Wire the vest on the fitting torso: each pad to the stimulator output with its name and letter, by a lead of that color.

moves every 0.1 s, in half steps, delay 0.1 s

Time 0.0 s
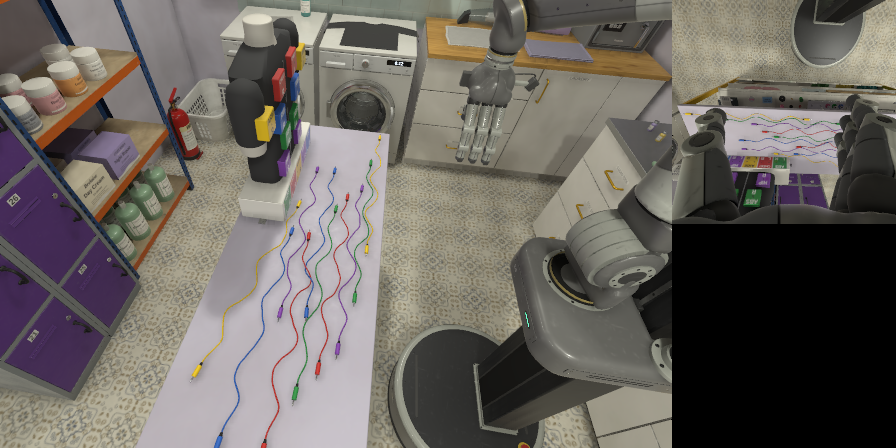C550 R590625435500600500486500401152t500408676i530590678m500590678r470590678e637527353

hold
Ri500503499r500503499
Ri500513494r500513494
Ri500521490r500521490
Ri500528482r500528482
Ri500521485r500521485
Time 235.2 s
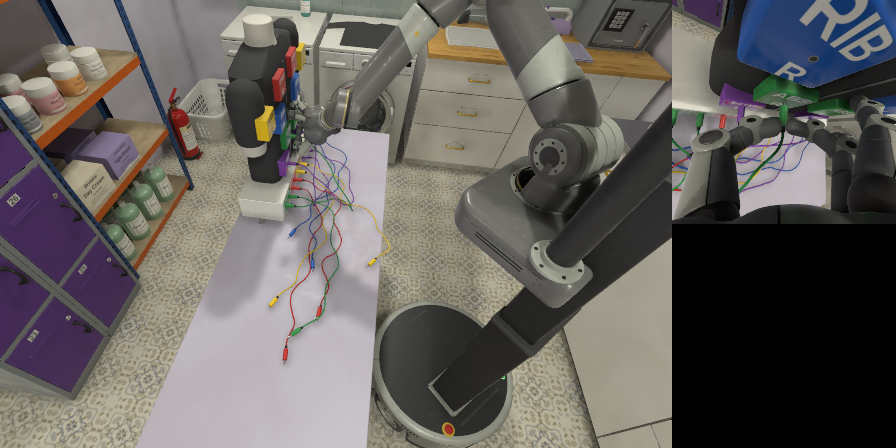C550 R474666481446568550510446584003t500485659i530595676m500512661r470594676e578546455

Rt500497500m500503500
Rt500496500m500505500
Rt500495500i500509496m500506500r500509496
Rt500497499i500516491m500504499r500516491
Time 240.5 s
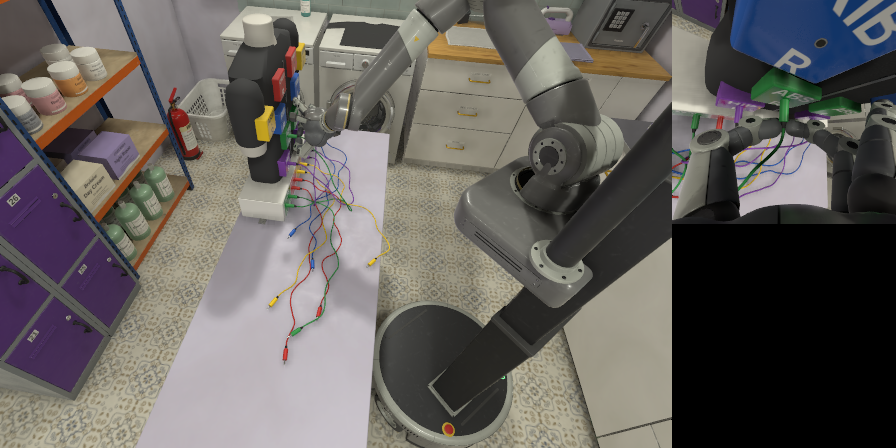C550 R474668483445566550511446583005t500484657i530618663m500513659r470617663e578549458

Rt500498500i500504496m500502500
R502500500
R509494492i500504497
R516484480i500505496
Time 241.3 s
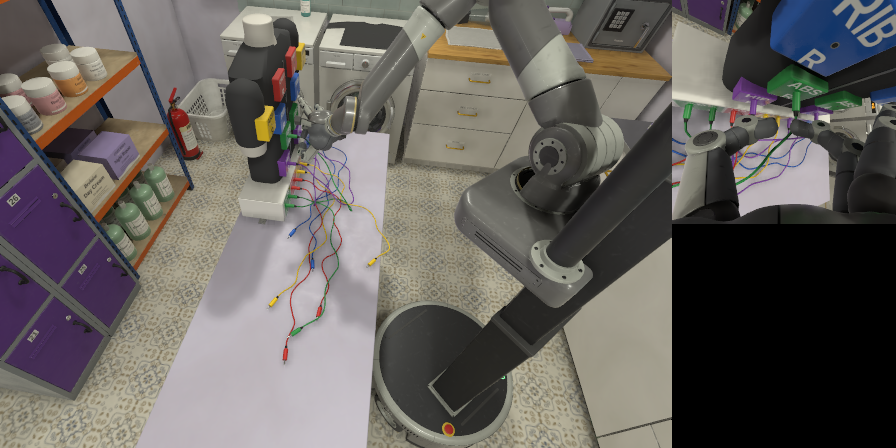C550 R479666473444567550510446584014t500480657i530623658m500518660r470625657e579545455

R513526393496494499500i500503497
R508530392496492499500
R509532394496490499500
R509534394493488497500e464526493
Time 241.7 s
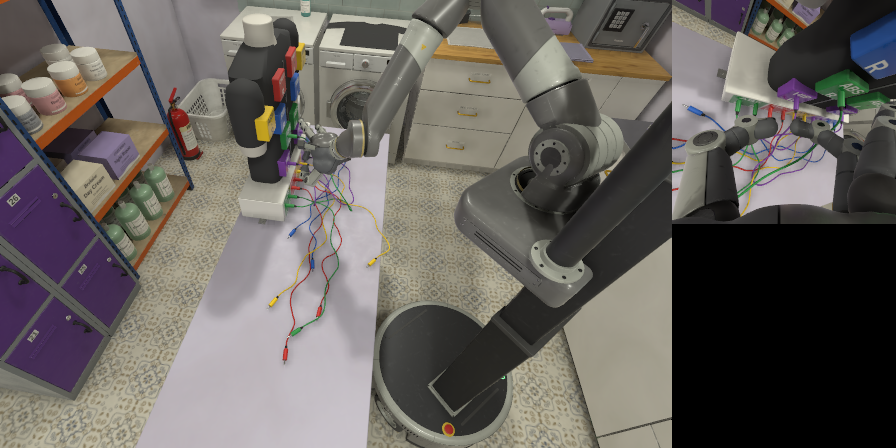C550 R481671450443568545506448585014t500480657i530623659m500518660r470625657e572547453

R507534396493486497500e464532495
R507536396491486498500e460534492
R507536394491484498500e460534492
R509536394491482498500e461538492
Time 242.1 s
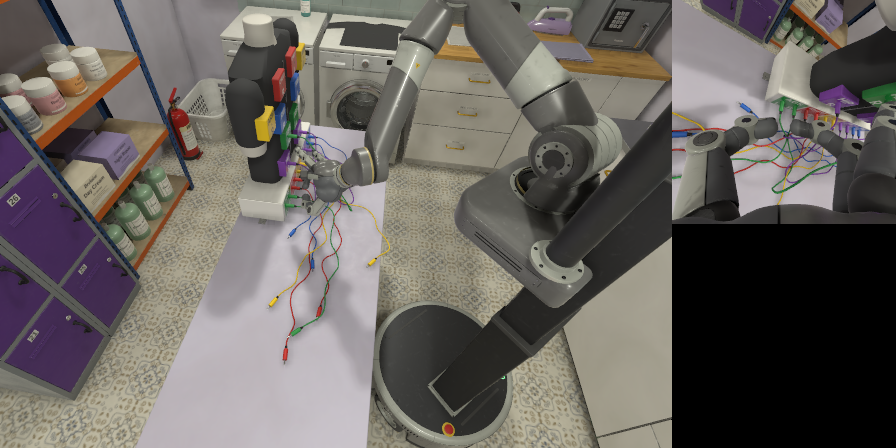C550 R483679427440571536497453588014t500480657i530623659m500518660r470625657e564553451

R509538396489480496500e463542491
R509538396487478497500e466542493
R507538398487478497500e468544492
R507538398487476497500e470546492
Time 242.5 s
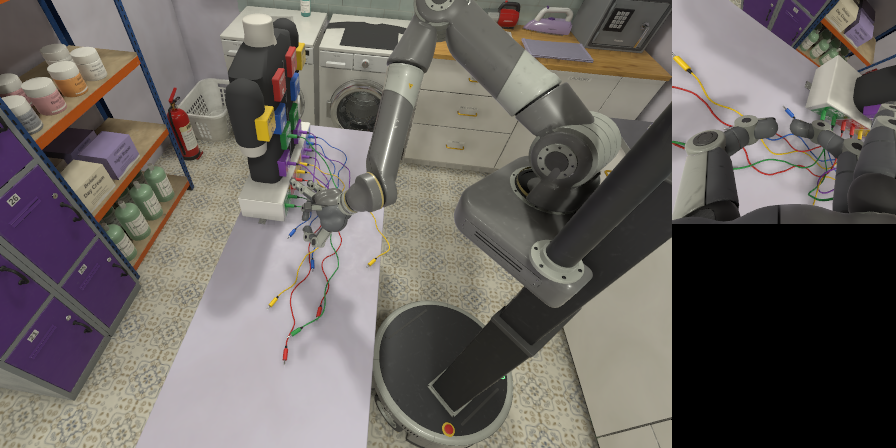C550 R484687403437575522483459590014t500480657i530623659m500518660r470625657e555562449

R509538398487474497500e473548496
R509538398485474497500
R510540400483472495500
R510540400483470495500
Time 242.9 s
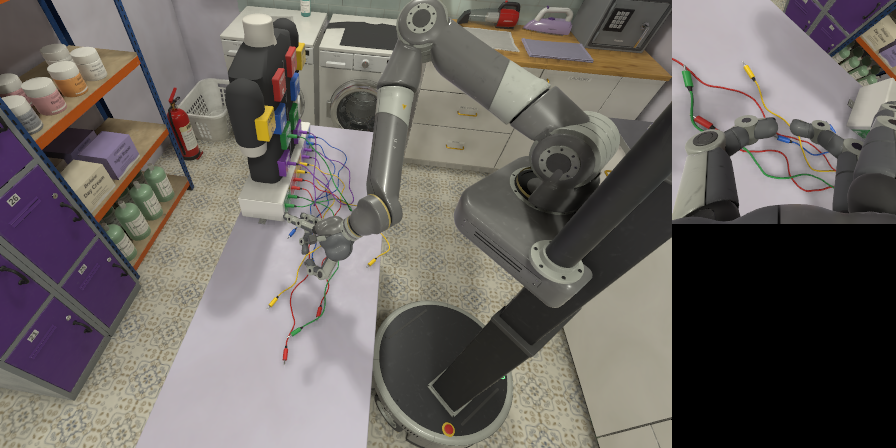C550 R486696380437578503465469588014t500480657i530623659m500518660r470625657e548573446

R508540402483468495500
R508540402483468495500e483556495
R505538415485472497500
R503534434489480498500
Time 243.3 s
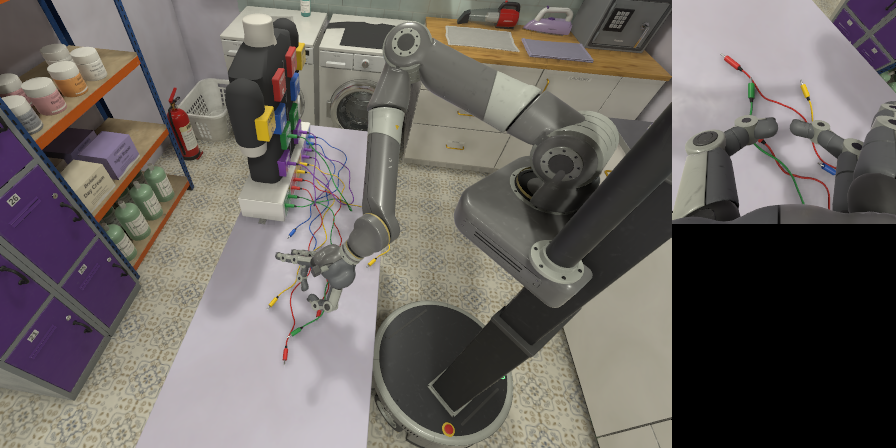C550 R488705357442579479444481581014t500480657i530622659m500518660r470625657e542584444

R501522463493490497500
R500508488
hold
hold
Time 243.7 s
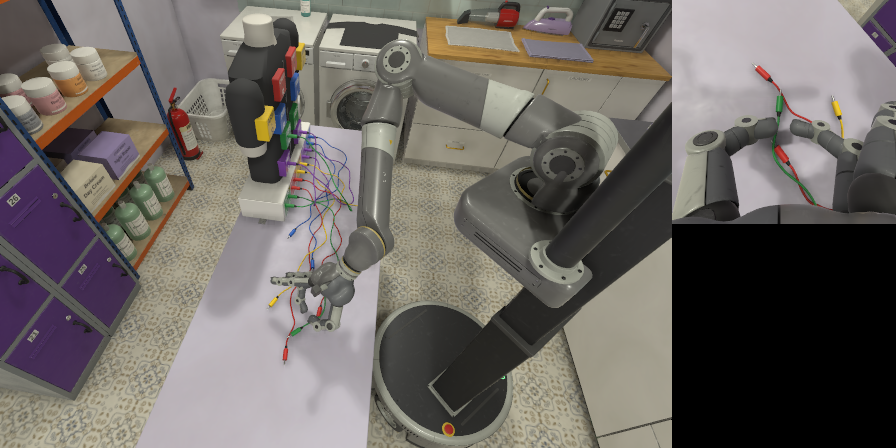C550 R489710347446578470437486576014t500480657i530622659m500518660r470625657e540590441

hold
hold
R483522487500502500500
R468542476500504500500
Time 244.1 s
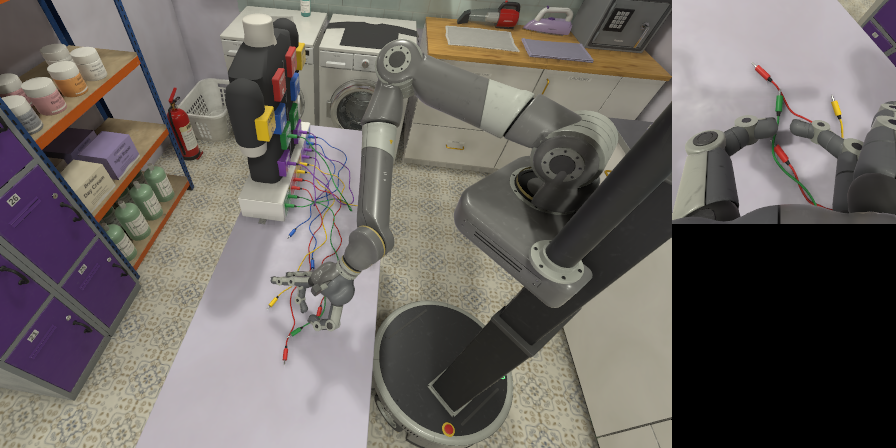C550 R489710348446578470437486576014t500480657i530622659m500518660r470625657e540590442

R472544475500504500500
R483534485500504502500
R493524495
R500518500
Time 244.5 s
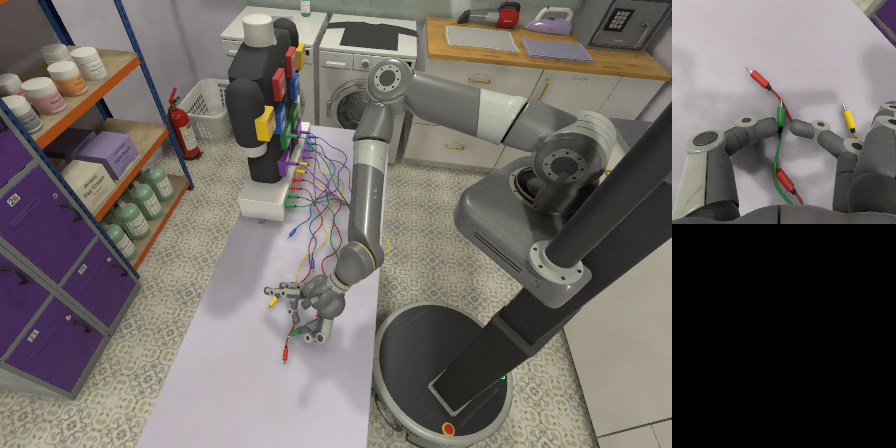C550 R483718343445578471439486578014t500480657i530622659m500518660r470625657e536599436

hold
hold
Rt500500501
hold
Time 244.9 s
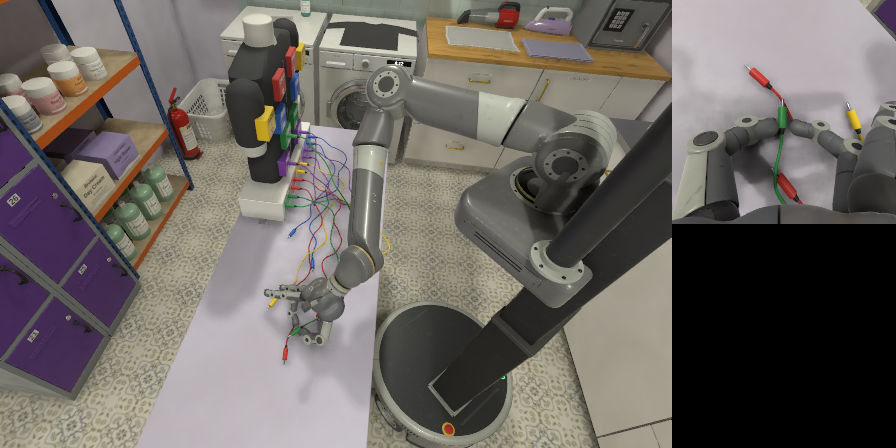C550 R483720343444578471439485578013t500481657i530622659m500517660r470625657e535601436

R500502500t500503501i500502498m500496500
Rt500504501m500495500
Rt500504501m500495500
Rt500504501m500495500
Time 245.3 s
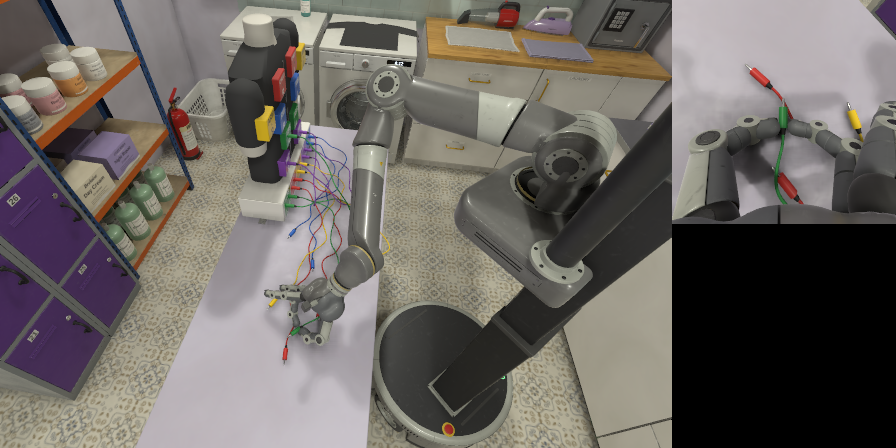C550 R483720343444578471439486578007t500483657i530622660m500514660r470625657e535601436

Rt500499500m500499499
Rt500505496i500501499m500489493r500497503
Rt500511492i500498502m500479485r500493506
Rt500517489i500494505m500473480r500493506
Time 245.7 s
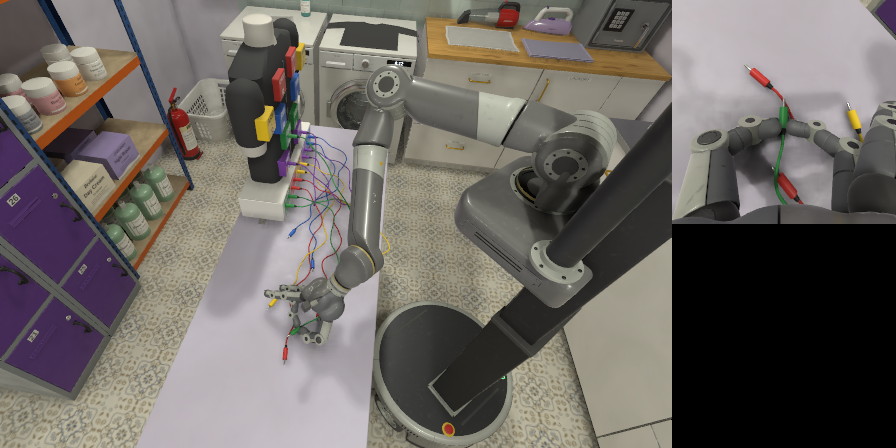C550 R483720343444578471439486578005t500484657i530621660m500513659r470624658e535601436

Ri500492506m500472480r500492506
Rt500518489i500491506r500492506
R500500500i500493505m500471480r500492506
R502490500i500492505r500492506
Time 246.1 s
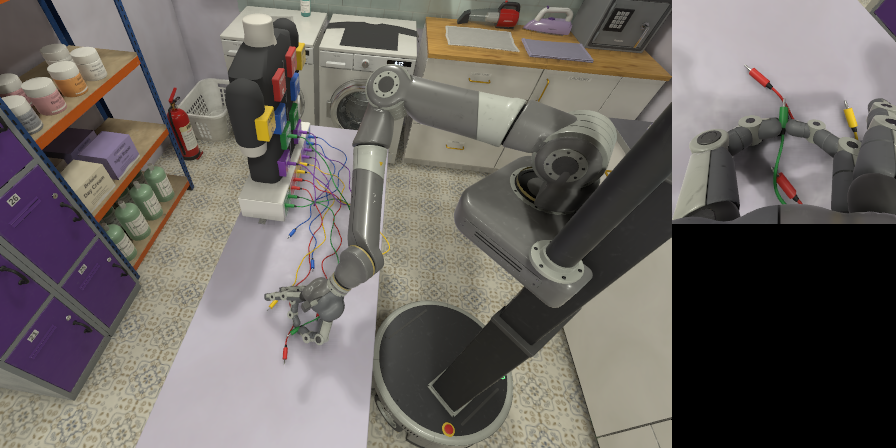C550 R483720343444578472440485578004t500485657i530611668m500512660r470618663e535601436

R502476498t500518488i500492505r500492506
R500462500t500519488m500470479r500492505
R500454500t500516490i500493504m500474483r500492505
R500468500t500513492i500492504m500479486r500492505
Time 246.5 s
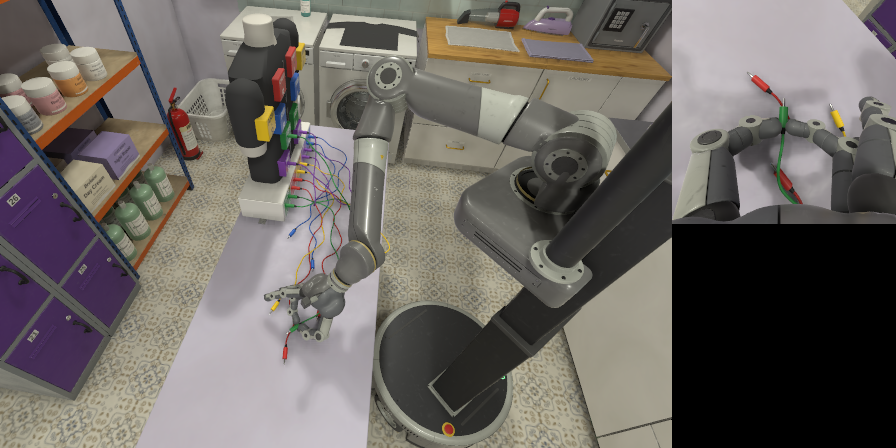C550 R483714343444578472440485578004t500485658i530604672m500512661r470609669e536596436

Rt500510494m500484490r500492505
Rt500509495m500485491r500492505
R500500500i500497501r500495503
R501494506
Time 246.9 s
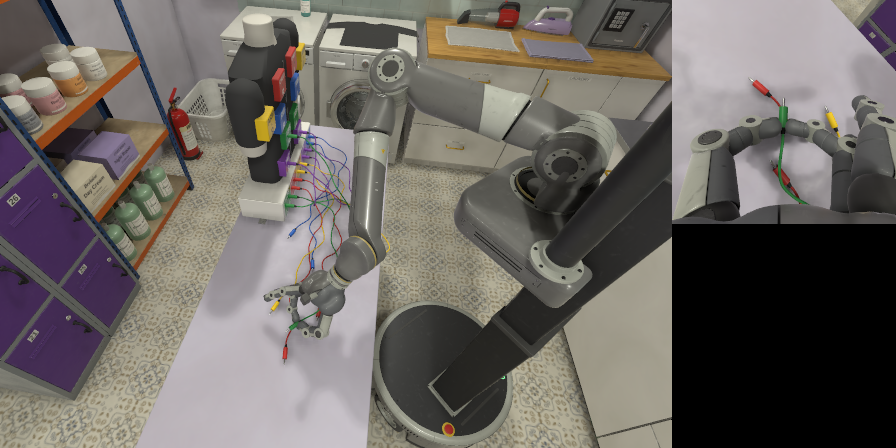C550 R483712343444578471439485578004t500485658i530597676m500512661r470600675e536592436

R501466536502502502500r500501499e519466525
R501436573505504505500e540432545
R501426594505504505500t500511494m500483490r500501499e553416550
R502430598505506503500t500512492m500480487r500499500e558412543
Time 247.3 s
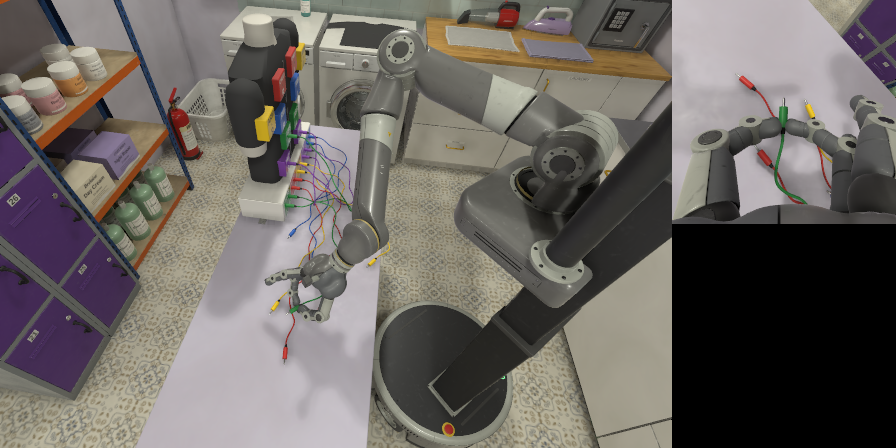C550 R483702354442577474441482579004t500485658i530595676m500512661r470599675e540585441

R502432596506508501500t500514491m500478485r500498501e563410536
R502434598506508499500t500516490m500475483r500497501
R502436600506508499500t500518488m500473480r500497501
R503438602508508498500t500519487m500470478
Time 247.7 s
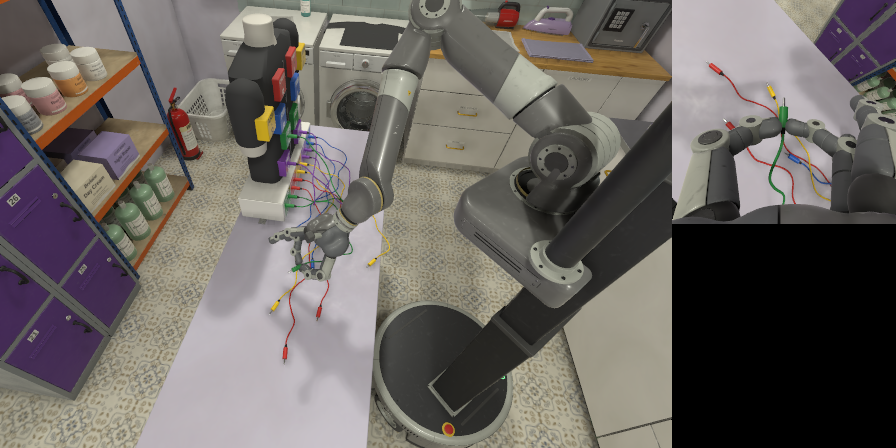C550 R483687376440578481446478581004t500485658i530595676m500512661r470597676e554565450

R501442602508510498500r500498501
R501444602508512498500
R503444604510514498500t500518488i500499500m500472479
R504446605510514498500t500515490i500496501m500476483r500496501e557428478
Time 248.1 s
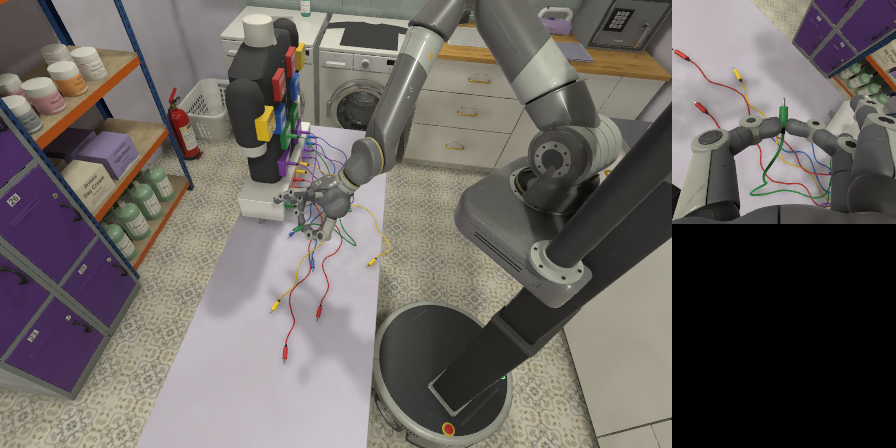C550 R484675398440579490452474584004t500485659i530595676m500512661r470595676e569545449

R504450605508516498500t500513492i500497501m500479486r500497501e555440478
R502452608506516499500
R502456610506518499500t500509494m500485490
R504458609504520499500i500501500r500501500
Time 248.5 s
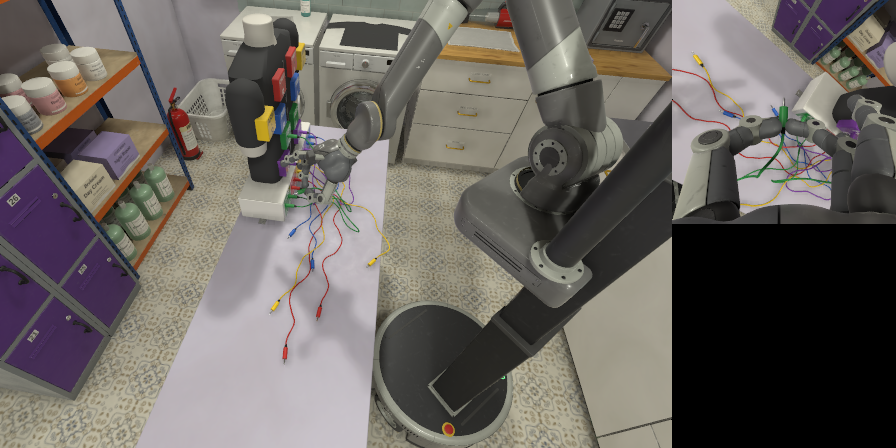C550 R485664422440580502462470588004t500485659i530592677m500512661r470592677e581531444

R504462609502520500500t500510493i500502499m500483489r500502499
R503466614500520500500t500510494m500484490
R504474616498522500500t500509494
R504478616496522501500t500510493m500483489
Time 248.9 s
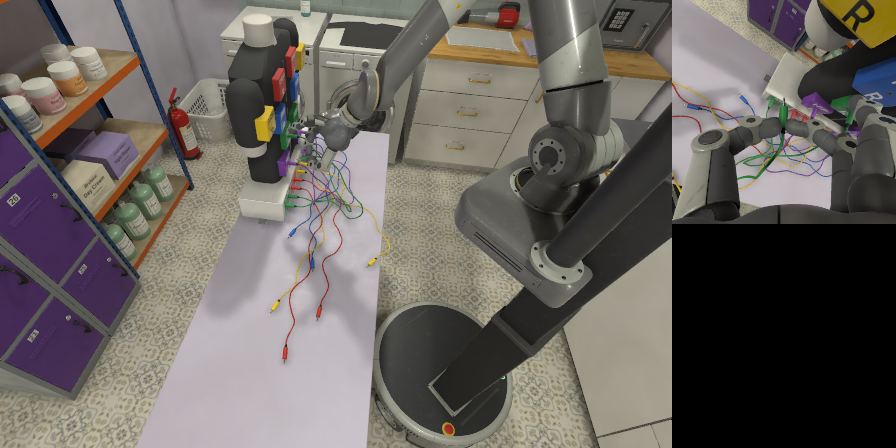C550 R486656447441580511476470592004t500485658i530593677m500512661r470593677e588524438

R504484616495522503500t500509494i500501500m500485490
R502490618493522504500t500511493m500482488r500501500
R502500620491522504500t500509494m500485490
R500508618489520506500t500510493m500483489
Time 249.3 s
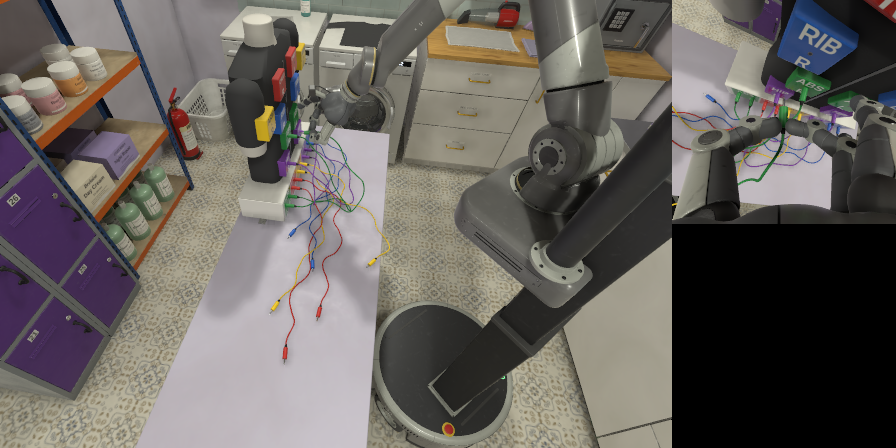C550 R486653470442580516491474596004t500485658i530594676m500512661r470594676e589524439

R500522616489520506500t500510494i500499500m500484490r500499500
R499532615487520507500m500485490
R492542598487516507500t500511493m500482488
R488546580487512507500t500513492i500501500m500479486r500501500
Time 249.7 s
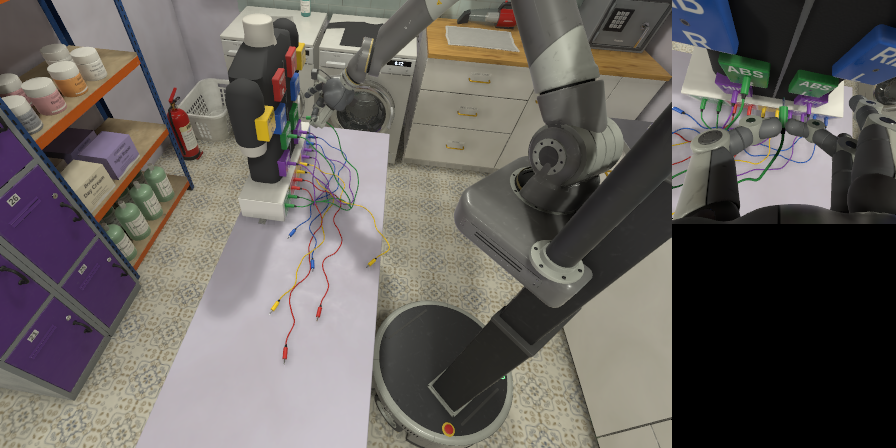C550 R486658499441579517508485599004t500485658i530593677m500512661r470594677e586532448

R482538553491508506500t500515490m500476483
R481528528495504505500t500517489m500474481
R488514509t500518487m500471478
Rt500518488i500499500m500472479r500499500
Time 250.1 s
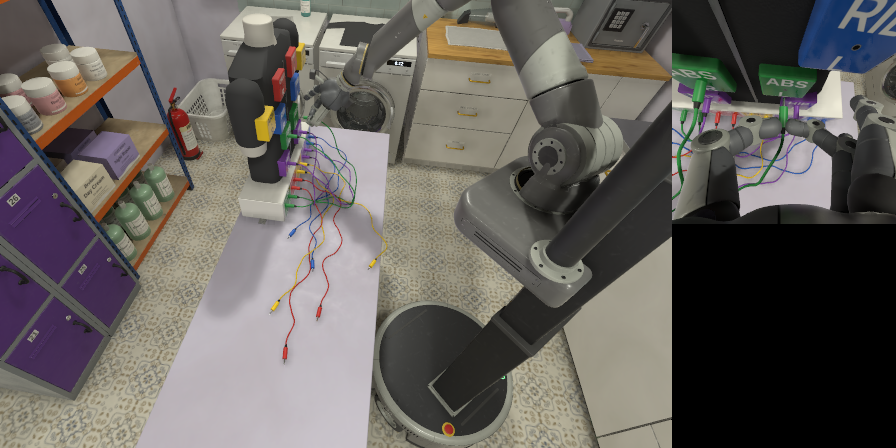C550 R482666509439578514513492599004t500485658i530595676m500512661r470595676e583544456

Rt500515490i500496501m500476484r500496501
R500498500t500512493i500495502m500481488r500495502
Rt500509494i500497501m500485490r500497501
R498500500i500501500r500501500
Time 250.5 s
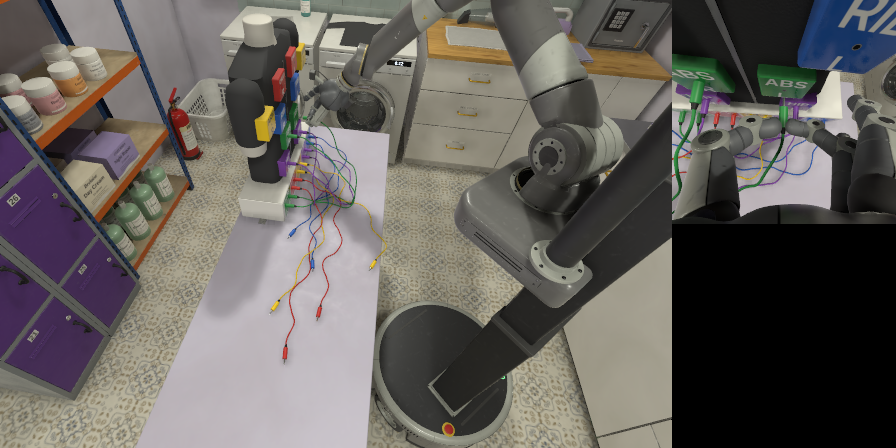C550 R482666509439578515513492599004t500485659i530591678m500512661r470591678e583544457

R494500499499500496500
R490496500500502492500
R490494500500502492500t500510493i500502499m500483489r500502499
R494496499
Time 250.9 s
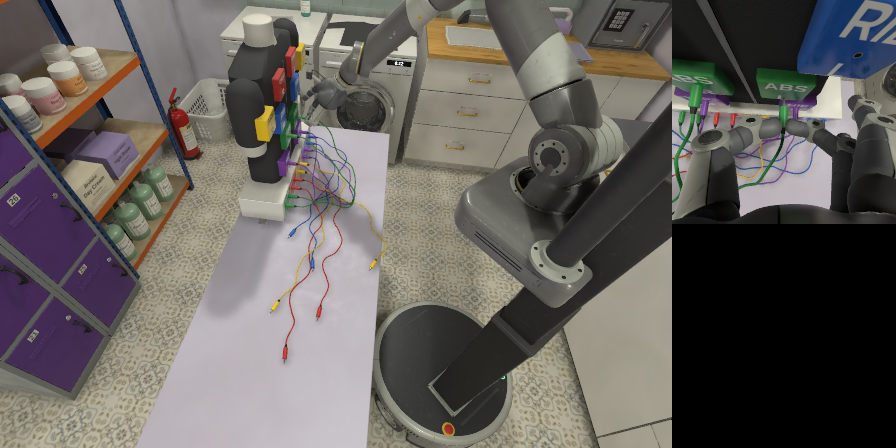C550 R481666509442580515513491599004t500485658i530593677m500512661r470593677e578544454

R496498503500500498500t500510494m500484490
R495500503
R492502500
R494500499m500485490
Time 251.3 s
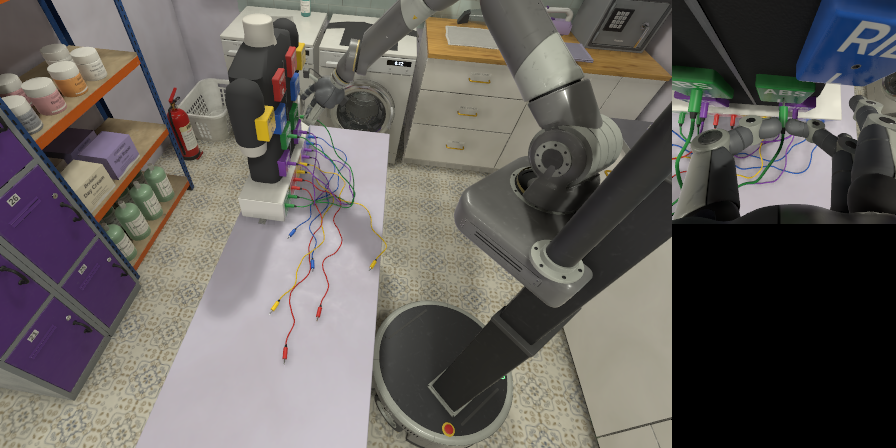C550 R479665510443581515513492599004t500485658i530594677m500512661r470594677e575543452

R496498501
hold
Ri500501500m500483489r500501500
Rt500512492m500480487
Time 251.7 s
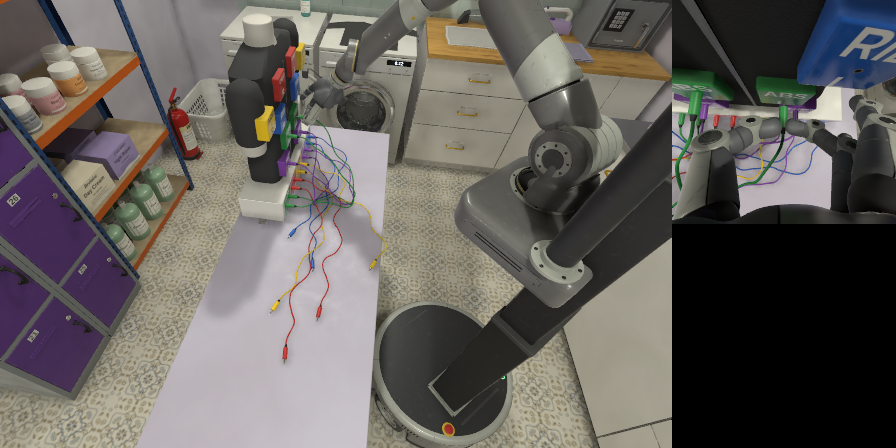C550 R479665510443581515513491599004t500485658i530594677m500512661r470594677e574544451

Rt500514491m500478485
Rt500516490m500475483
R498500500t500518488m500471479
Rt500519487m500470478
R498502500
R496502501m500470477
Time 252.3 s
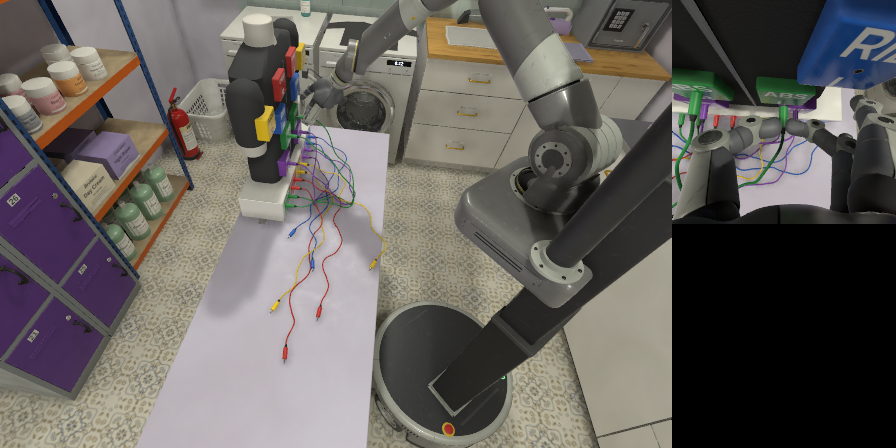C550 R479665510443581515513491599004t500485658i530595677m500512661r470595676e574544451

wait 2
R496500499
R494500499
R492500502
R490500500
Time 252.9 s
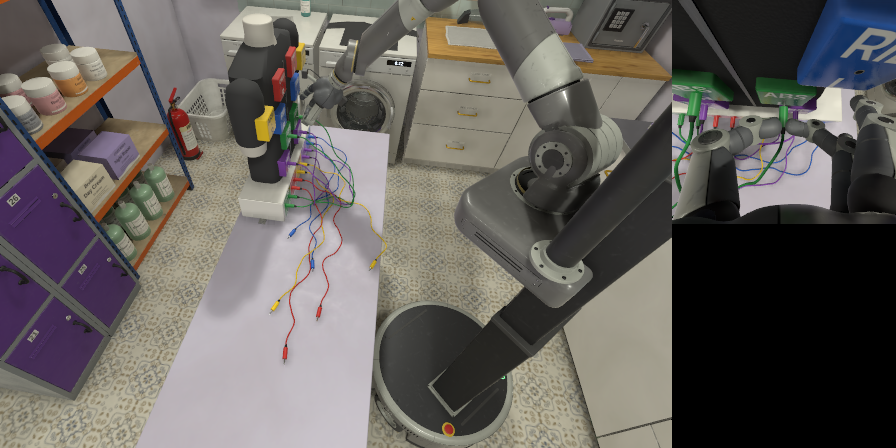C550 R478666510443581515513491599004t500485658i530595677m500512661r470595676e574544451

hold
R494500501
R492500502
hold
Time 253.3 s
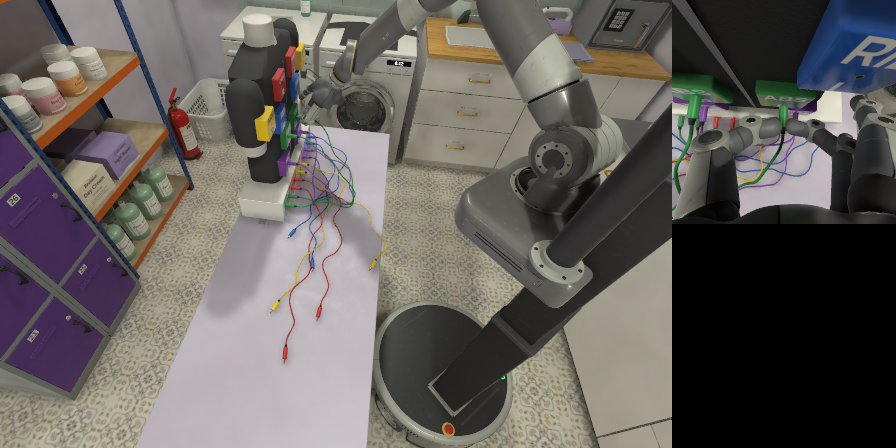C550 R478666510443581515513491599004t500485658i530595677m500512661r470595677e573544451

hold
R496500501502500500500
R500500500
hold
hold
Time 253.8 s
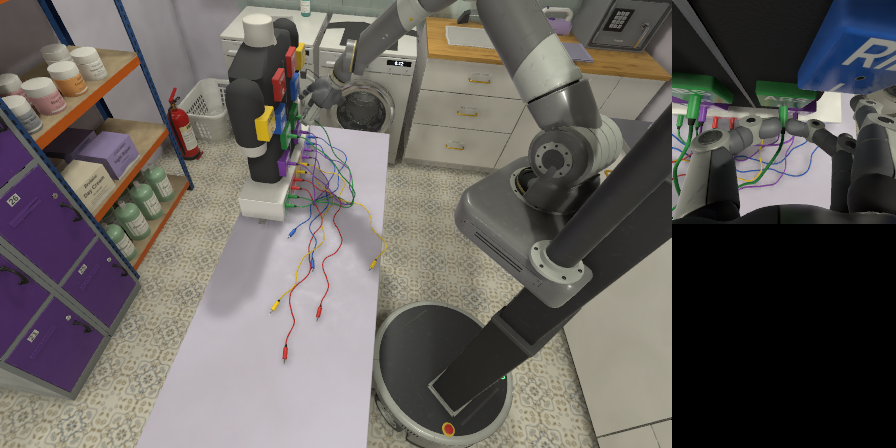C550 R478666510443581515513491599004t500485658i530595677m500512661r470595677e573544451

Rt500518488i500499500m500473480r500499500
Rt500513492m500480487
Rt500504497m500493496
Rt500499500i500501500m500501500r500501500
Rt500498500m500502500
Rt500496500m500504500
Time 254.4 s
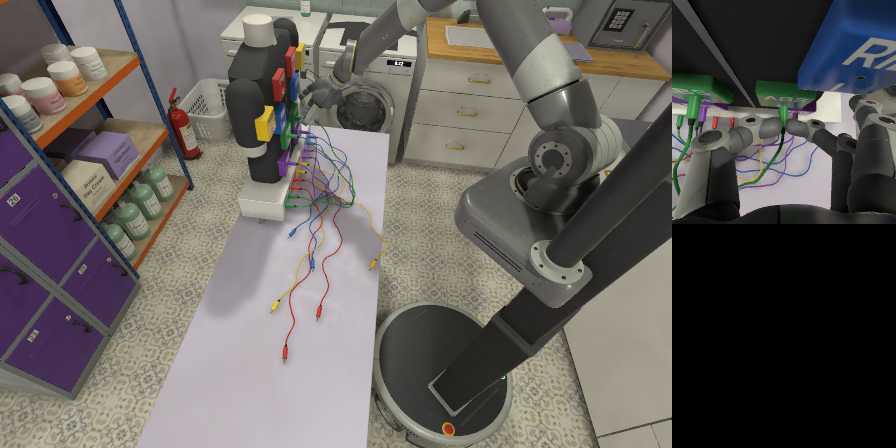C550 R478666510443581515513491599004t500485658i530594677m500512661r470594677e573544451

Rt500495500m500505500
Rt500497500i500514492m500505500r500514492
Ri500521488m500503499r500521488
Ri500522486m500501499r500522486
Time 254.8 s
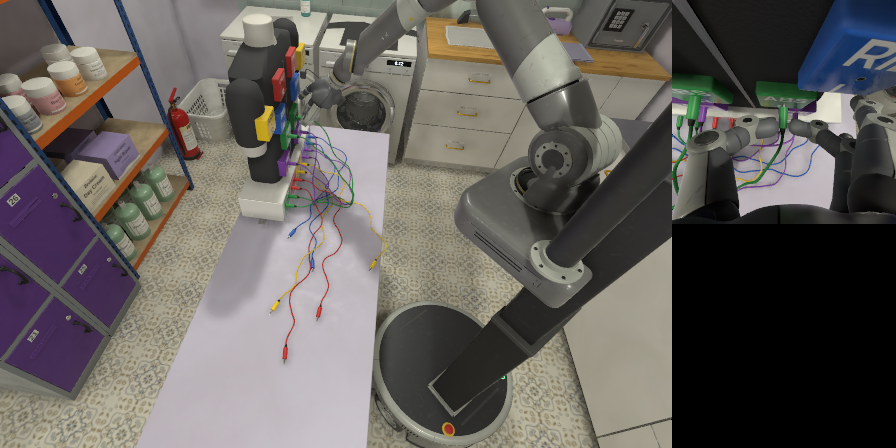C550 R477666510443581515513491599012t500481658i530597676m500516661r470597676e573544451

Ri500515489r500515489
hold
R504506499498500502500i500510491r500508493
R506510501499500504500i500511491
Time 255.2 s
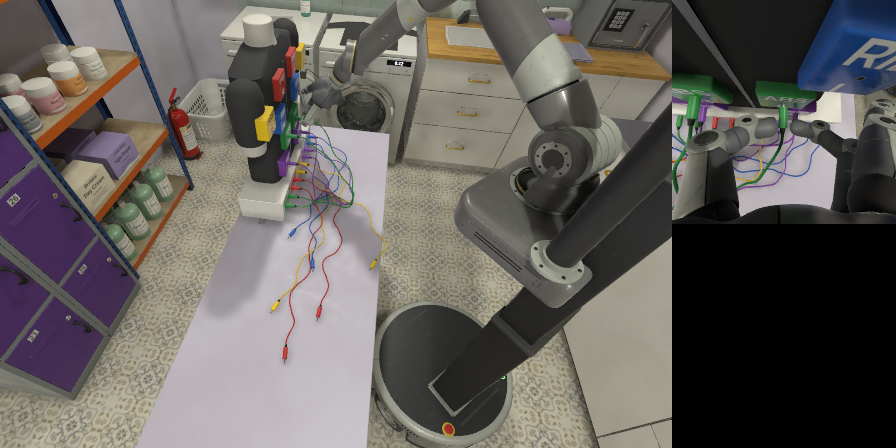C550 R477666510443581515513491599014t500480658i530615665m500517660r470615665e573544451

R509512502501500504500r500509493
R509510502501500504500r500507494
R504506501501500504500i500503497
hold
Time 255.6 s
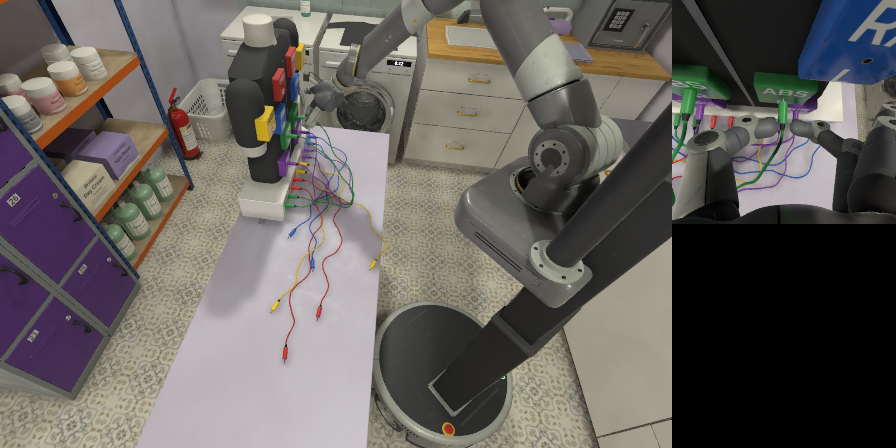C550 R479668510441579515513491599014t500480658i530623658m500517660r470622659e577546455

Ri500502498
hold
Rt500505500i500503497m500496500
Rm500495500
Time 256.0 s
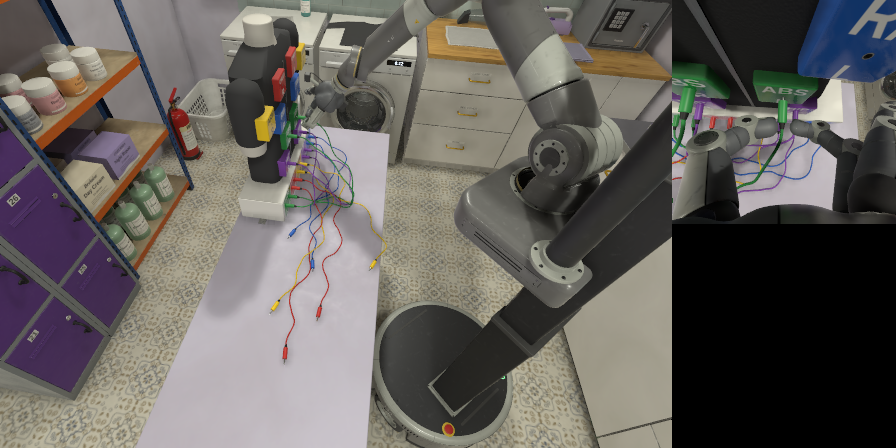C550 R479668510440579515513491599014t500480658i530622659m500517660r470624657e578546456

Rt500505500i500502498m500495500
Rt500499500m500495500
Rm500495500
Rt500504496i500501499m500492495r500498501
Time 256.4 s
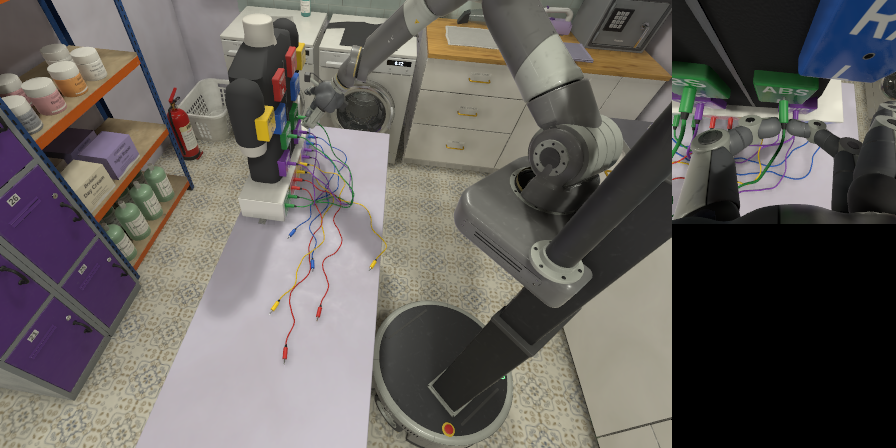C550 R479668510440579515513491599006t500484659i530622660m500513661r470624657e578546456

Rt500511493i500498502m500486490r500495504
Rt500516491i500494505m500481486r500492506
Rt500515492i500492506m500480487r500492506
Rt500515492i500491506m500479486r500492506
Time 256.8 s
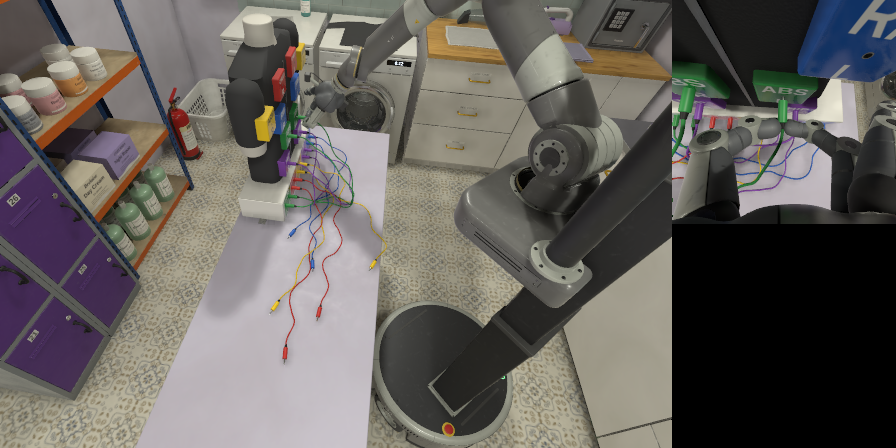C550 R479668510440579515513491599002t500484657i530619662m500510659r470620661e578546456

R496498499t500515491i500493505m500478485r500492505
R490498500t500516491i500492505m500477485r500492505
R482498500t500517489i500492505m500474482r500492505
R475498499t500518488m500472480r500492505
